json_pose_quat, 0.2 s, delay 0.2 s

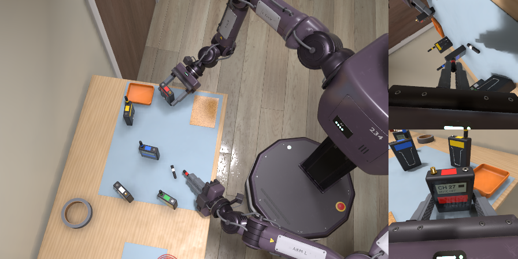R 389 -545 30, 94 5 -34, 5 -100 0, 71. L 512 -216 87, 8 -95 -31, 55 30 -78, 8. Camera 686 40 1302, -22 -30 -93, -81 58 0
{"right": {"position": [0.389, -0.545, 0.030], "rotation": [0.015, -0.819, -0.022, -0.573], "gripper": 0.071}, "left": {"position": [0.512, -0.216, 0.087], "rotation": [0.201, 0.212, 0.782, -0.550], "gripper": 0.008}}

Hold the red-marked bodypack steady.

{"right": {"position": [0.388, -0.545, 0.030], "rotation": [0.016, -0.820, -0.021, -0.572], "gripper": 0.055}, "left": {"position": [0.512, -0.217, 0.087], "gripper": 0.000}}
